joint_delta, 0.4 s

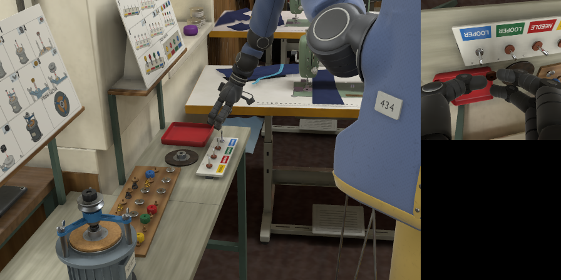R joints 45 134 -133 108 16 9 34, -90 -906 89, 36 -25 -90, 84 52 19, 8, tips 0 -18 159, 15 18 161, -15 9 159. Torso joints 745. Base. Camera 1063 538 936, -55 -71 -44, -78 63 -4

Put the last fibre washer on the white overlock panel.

R516500472484514515484492t500503499i500497498m500500500 B500500500
